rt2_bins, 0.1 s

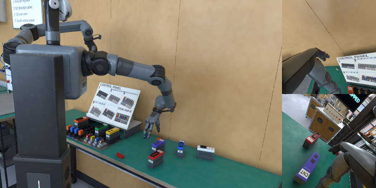R 304 -505 119, -3 2 -100, -81 59 4, 96, tips 20 -20 119, 29 108 123, 6 111 124, -12 33 67. L 605 -52 551, 0 0 -100, -100 0 0, 96, tips 17 13 122, 29 -106 123, 6 -107 125, -18 -107 121. Base. Camera -993 -453 694, 97 2 -24, 4 -100 4

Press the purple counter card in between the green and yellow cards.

0 125 119 124 128 128 128 0 128 128 128 128 128 128 128 128 128 128 128 128 128 128 128 128 128 128 0 128 128 128 128 128 128 128 128 128 128 128 128 128 128 128
